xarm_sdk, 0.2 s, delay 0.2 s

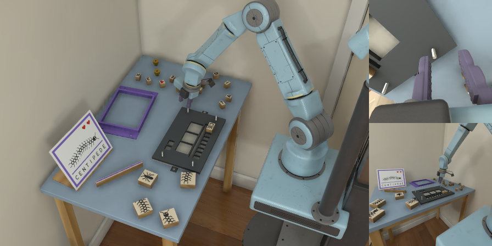R 539 -88 69, 13 6 -99, 90 -43 9, 33. Base. Camera 35 1140 1331, 27 -64 -72, -92 -39 0
arm.set_servo_cartesian([538.8, -88.2, 69.1, 174.6, -6.4, 65.1])
arm.set_gripper_position(393)
base.move(0.0, 0.0, 0.0)

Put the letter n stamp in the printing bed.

arm.set_servo_cartesian([648.9, -134.1, 66.8, 172.8, -13.4, 43.3])
base.move(0.0, -0.1, 0.0)
